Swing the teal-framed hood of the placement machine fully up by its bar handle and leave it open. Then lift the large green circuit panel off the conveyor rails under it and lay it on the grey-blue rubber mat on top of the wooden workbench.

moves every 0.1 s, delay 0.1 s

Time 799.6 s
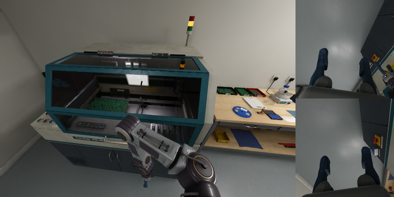C538 R499703306500600500511500599072e482590315 L466666243500600500511500599072e468577196 E417538

hold
B500501498
B501502493
B503504486
B504507479
B506510472
B507512465
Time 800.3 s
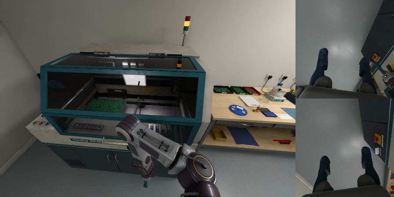C538 R499703306500600500511500599072e482590315 L465666243500600500511500599072e468577196 E417538

B508514459
B509516453
B511518447
B512519441
B513521436
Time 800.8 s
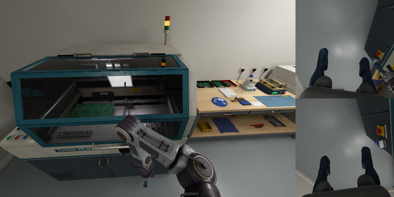C538 R499703306500600500511500599072e482590316 L466666243500600500511500599072e468577196 E417538

B514523432
B516524428
B517525424
B517526420
B517527418
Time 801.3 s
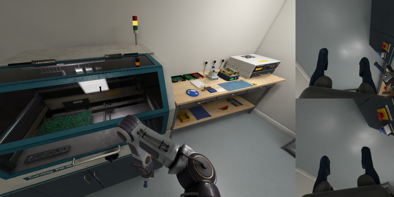C538 R499703306500600500511500599072e482590316 L466666243500600500511500599072e468577196 E417538

B518527416
B518527415
B518528414
B518528413
B519528413
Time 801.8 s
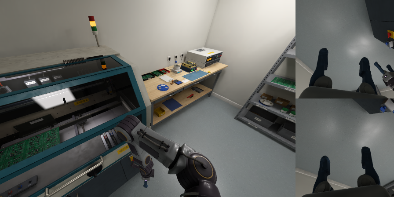C538 R499703306500600500511500599072e482590316 L466666243500600500511500599072e468577196 E417538

B519528415
B518528416
B517527418
B517526421
B516525424
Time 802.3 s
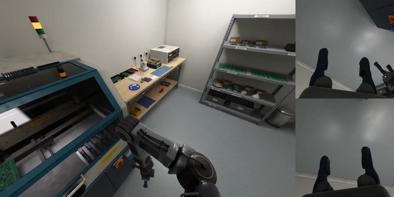C538 R499703306500600500511500599072e482590316 L466666243500600500511500599072e468577196 E417538

B515523428
B514522432
B513521437
B512520441
B511518447
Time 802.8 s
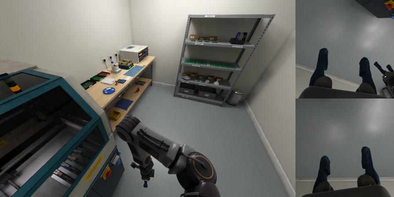C538 R499703306500600500511500599072e482590316 L466666243500600500511500599072e468577196 E417538

B510515453
B508513459
B507511465
B505510472
B504507480
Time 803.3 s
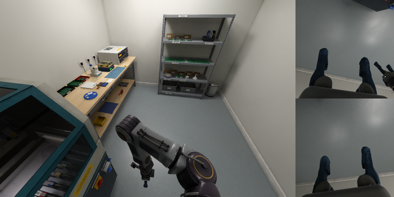C538 R499703306500600500511500599072e482590316 L466666243500600500511500599072e468577196 E417538

B502505487
B501502493
hold
hold
hold
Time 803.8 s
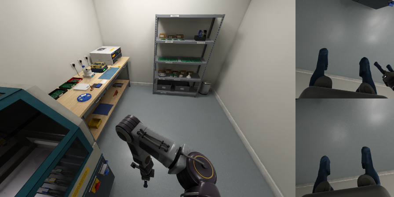C538 R499703306500600500511500599072e482590316 L466666243500600500511500599072e468577196 E417538

hold
E503500
E519500
E546500
E579500
E610500
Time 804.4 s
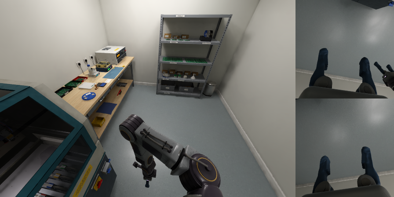C538 R504703306500600500518500598072e488590317 L467666246500600500518500598072e466577198 E421538

E635501
E652501
E658501
E654501
E640500
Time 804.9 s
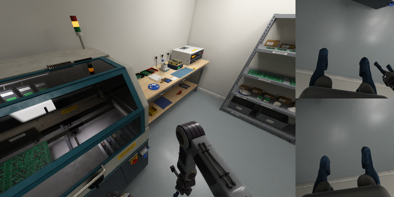C538 R553703286500600500576500565072e547590305 L485666264500600500576500565072e455577228 E460538

E616500
E584500
E549500
hold
hold
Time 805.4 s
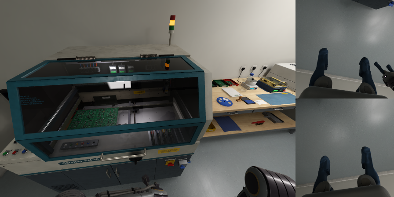C538 R576703248500600500599500511072e582590267 L507666267500600500599500512072e462577253 E494538

hold
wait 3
R500501500 L500501500
R500505500e500505500 L500505500e500505500
R500513500e500513500 L500513500e500513500
R500523500e500523500 L500523500e500522500
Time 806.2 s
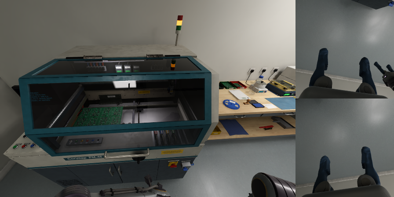C538 R576703246500600500600500509072e583590264 L509666266500600500600500509072e463577255 E495538

R500531500e500531501 L500531500e501529501
R500530500e500530501 L500530500e501529501
R500528500e500528500 L500528500e501527501
R500524500e500524500 L500524500e500524500
R500524500e500524500 L500525500e500524500
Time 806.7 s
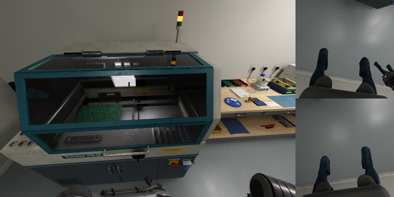C538 R576705246500600500600500509072e583592265 L509668267500600500600500509072e463578255 E495538

R500523500e500523500 L500523500e500523500
R500519500e500518499 L500519500e499520499
Le498514499
hold
hold
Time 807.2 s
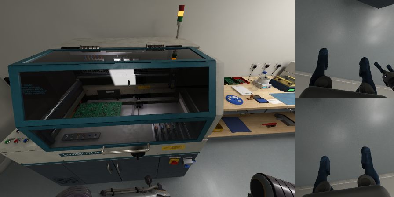C538 R576704246500600500600500509072e583590264 L509667266500600500600500509072e463577255 E495538

hold
hold
L496502504502498498500
R500500500 L491503509504495496497
L481506518509489493500
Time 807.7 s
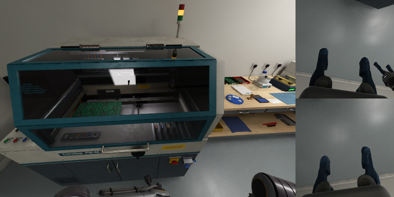C538 R576703246500600500600500509072e583590264 L508666267501600501600499510072e462577255 E495538

L473509526513484489495
L465511533517480486500
L460512537518478484497
L457512539520476483500
L456512540520476482500
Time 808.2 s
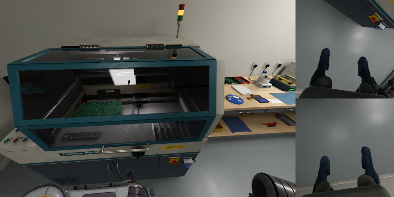C538 R576703246500600500600500509072e583590264 L496670279515596523592478531064e446579257 E495538

L456512540521476482500
L456512541521476482496
L455512541521475482500
L454512541520475482497
L453511541521475483500
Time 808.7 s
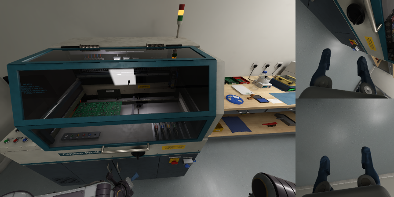C538 R576703246500600500600500509072e583590264 L478675296524579556568445549059e423588254 E495538

L453511541521475483497
L453511541521475483500
L452511540521475483500
L451510540522476483500
L452510539522476483496
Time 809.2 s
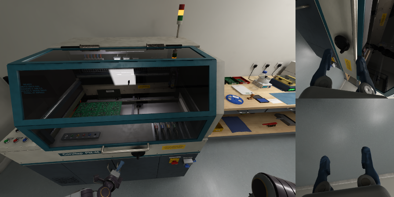C538 R576703246500600500600500509072e583590264 L458680313515554583533418548055e413602248 E495538

L455510537521477484500
L460509533519479485500
L469507526515484488500
L479504518511489492500
L489502510506494495500
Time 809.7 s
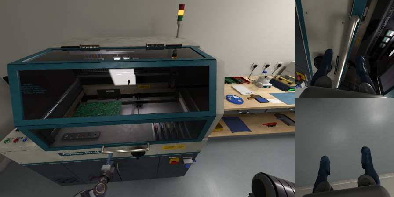C538 R576703246500600500600500509072e583590264 L441684326496530595502405530051e416618247 E495538

L496501505503497498500
hold
hold
hold
hold
L500502506500500500497
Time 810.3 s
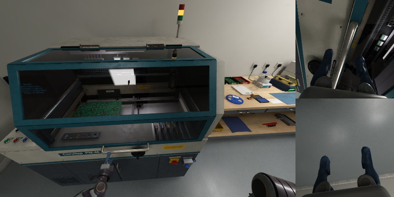C538 R576703246500600500600500509072e583590264 L439684328493526596498403526051e418622246 E495538

L500504513500500500492
L500506524
L500508531500500500490
L500508530
L500507524
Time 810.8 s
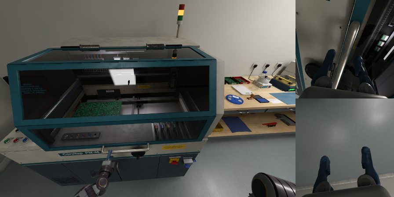C538 R576703246500600500600500509072e583590264 L439686335493526596498403526041e423625247 E495538

L499504514
hold
hold
L500500500500500500472
hold
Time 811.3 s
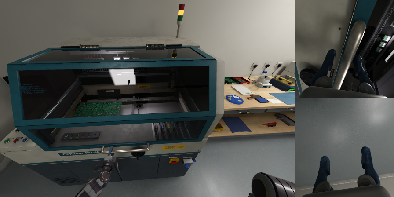C538 R576703246500600500600500509072e583590264 L438688341493526596498403526041e430629248 E495538

hold
hold
hold
hold
hold
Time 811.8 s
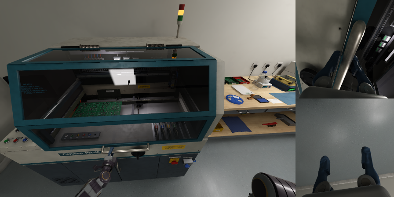C538 R576703246500600500600500509072e583590264 L439688341493526596498403526014e430629248 E495538

hold
hold
L501496497501501500500
L501490492502501500500
L502478483504503500500
L502467474506505499500
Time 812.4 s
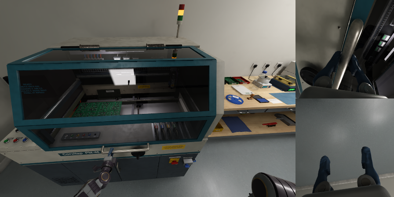C538 R577703246500600500600500509072e583590264 L439686340494525597499403525014e428628248 E495538

L503453466509507499500e458465495
L503445461510507499500
L503439460511508499500
L503437461512508499500
L503435463512508499500
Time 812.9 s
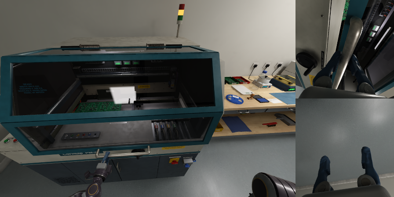C538 R576703246500600500600500509072e583589264 L441667324504514599500401514014e412614246 E495538

L503434464511508499500
L503434466510508499500e470469477
L503433468508509500500e465471470
L503432469507509500500e465468461
L503431471506509500500
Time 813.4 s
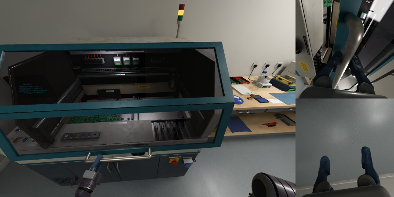C538 R577703246500600500600500509072e583590264 L442641309516501599500400501013e400601238 E495538

L503430473505509500500
L504430475505508500500
L504429476505506500500
L504429478504504500500
L503428480504503500500
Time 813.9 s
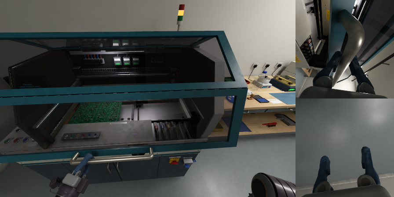C538 R576703246500600500600500509072e583590264 L443612298525495597501400495013e388587218 E495538

L503428482504502500500e487511442
L503428485504502500500e491521456
L502428486504501500500e495518473
L499427489504500500500e500499489
L498427491504499500500e503481497
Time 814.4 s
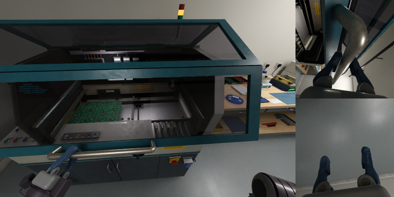C538 R576703246500600500600500509072e583590264 L444582292528490595500401489013e383588197 E495538

L498428493504498500500e506470502
L499428495505497500500e508466505
L499427498507496500500e510466509
L499426500508496500500e511468512
L500426502509495499500e513468515
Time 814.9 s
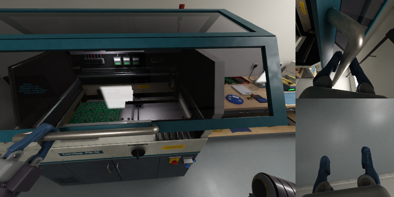C538 R576703246500600500600500509072e583590264 L444552290525483595502402482013e386578198 E495538

L500426504509494499500e515470519
L499427506509494499500e517471522
L499428508509494499500e520470521
L499428510509494498500
L498429512509494498500
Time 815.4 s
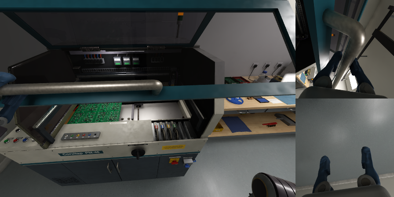C538 R576703246500600500600500509072e583590264 L443521292517471594502405470013e392565205 E495538

L498431514509494498500
L498435515509494499500
L498443514508494499500
L498452513507495499500
L498459512506495499500
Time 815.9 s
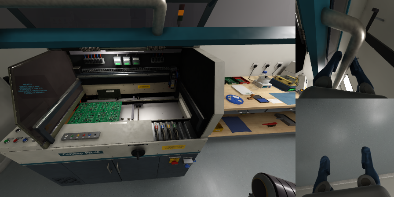C538 R576703246500600500600500509072e583590264 L443493298509460591502408460013e404552211 E495538

L498463513506496499500
L497464513506496499500
L497466513505496500500
L497469512505496500500
L498473511504497500500
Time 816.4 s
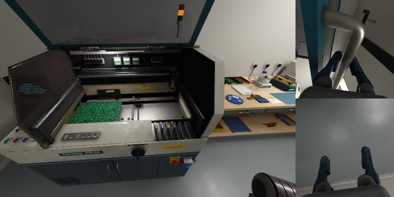C538 R576703246500600500600500509072e583590264 L442477303504454589502411454014e416544217 E495538

L498480509503497500500
L498487506
L499494503502498500500
L499498502
L499500501501499501500
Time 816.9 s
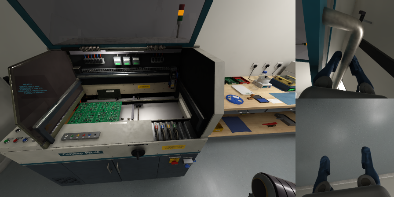C538 R576703246500600500600500509072e583590264 L442470306501451587502413451014e426541221 E495538

hold
hold
hold
L500500500500500500500
hold
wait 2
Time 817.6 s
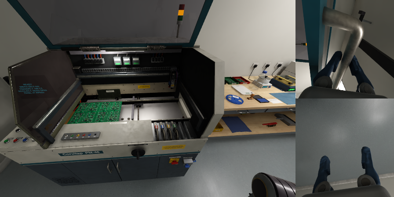C538 R576703246500600500600500509072e583590264 L442469306501450587502413450013e426541221 E495538

L500500500500500500500
hold
hold
hold
L500500500500500500521
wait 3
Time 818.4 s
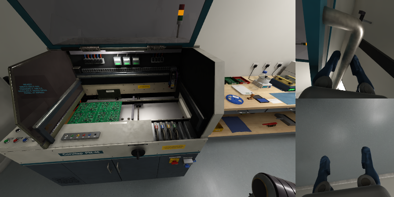C538 R576703246500600500600500509072e583590264 L442469306501451587502413451024e426541221 E495538

hold
hold
R500499501 L500501499
R500497504501501502500 L499504495500499501500
R501494510502503504500 L498509489
R502488519504506508500 L498517478
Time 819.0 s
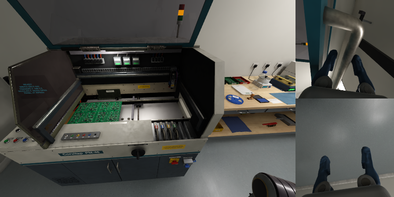C538 R576703246499600500600501508072e583589264 L442470306501451587502413451034e426541220 E495538

R504481527505509512497 L499527469499499500500
R504475535507511516500 L500545469496499500500e455519480
R505470539507513518496 L501560473493499499500e456525484
R505467541508513518500 L501573481491498499500
R506464541508514518500 L504579488490498498503
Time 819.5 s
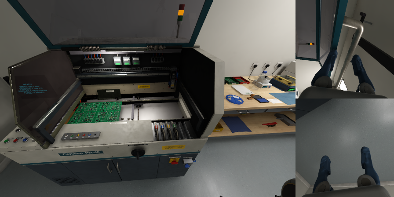C538 R578695258483598508598517496068e593580257 L441483295500453588503412453034e410547213 E495538

R507462541508514518500 L513581499490500499503
R508460542508513519500 L526577509490503499505
R509460542508513518500 L543566522493507499500
R511460542508513518496 L557555531495511500503
R512460542508513517500 L566550535497513500500
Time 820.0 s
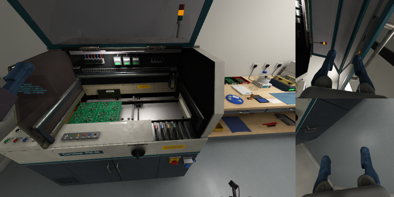C538 R580679275461589524588543482068e603571245 L449515295501464593501407464039e402554212 E495538

R513459542508512517495 L568550533498513500503
R515459541508512517500 L569552529499513500500e525505541
R516459540507512516500 L568555525499513500500
R517459539507512516500 L566559520499513501500
R518458538507511515500 L565561514499513500505
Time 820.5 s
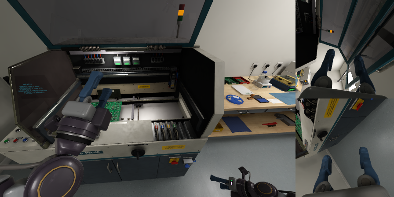C538 R586662292447574541571565473063e610570236 L477536308517467593495406467045e412554228 E495538

R519458537507511515500 L563564508500514500500
R520458537507511515497 L562566503500514500504
R522458536507511515500 L559568497500514501500
R523459535507511515496 L557569492499514501504
R524459535507511515500 L556569489499514501500
